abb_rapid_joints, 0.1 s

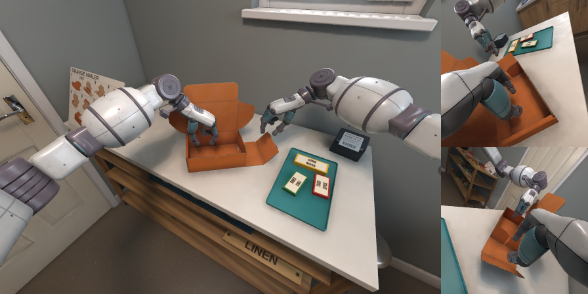R joints 95 46 -74 70 130 -75 -79, 791 -233 1012, -1 28 -96, -5 96 28, 19, tips 21 31 153, 23 86 155, 9 54 93. L joints 85 32 -60 85 90 -75 -43, 763 37 986, 0 1 -100, -6 100 1, 22, tips 22 -29 153, 22 -88 155, 8 -54 93. Torso joints 492. Base. Head -2 42. Camera 192 -6 1464, 75 -3 -67, -4 -100 0
T_ROB_R: MoveAbsJ [94.8,46.4,-74.2,69.7,129.9,-74.6,-79.3], vmax, fine, tool0;
T_ROB_R: g_MoveTo 18.7;
T_ROB_R: Set_thumb [21.3,30.8,153.2];
T_ROB_R: Set_index [22.7,85.7,154.6];
T_ROB_R: Set_middle [8.9,53.9,92.5];
T_ROB_L: MoveAbsJ [85.3,31.5,-59.8,84.7,90.1,-74.8,-42.7], vmax, fine, tool0;
T_ROB_L: g_MoveTo 21.7;
T_ROB_L: Set_thumb [21.6,-28.6,153.3];
T_ROB_L: Set_index [22.5,-87.6,154.6];
T_ROB_L: Set_middle [8.2,-53.8,92.8];
Set_torso [491.5];
Set_base [0.0,0.0,0.0];
Set_head [-2.4,41.8];

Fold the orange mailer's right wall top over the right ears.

T_ROB_R: MoveAbsJ [92.1,46.5,-71.9,65.0,132.4,-77.5,-84.3], vmax, fine, tool0;
T_ROB_R: Set_thumb [21.5,30.9,153.2];
T_ROB_R: Set_index [22.6,85.6,154.5];
T_ROB_R: Set_middle [8.9,53.5,92.2];
T_ROB_L: MoveAbsJ [83.0,30.2,-60.5,83.4,88.5,-72.7,-43.8], vmax, fine, tool0;
T_ROB_L: g_MoveTo 21.5;
T_ROB_L: Set_thumb [21.5,-28.7,153.3];
T_ROB_L: Set_index [22.7,-87.1,154.6];
T_ROB_L: Set_middle [8.0,-54.1,92.4];
Set_base [-0.2,0.2,0.0];
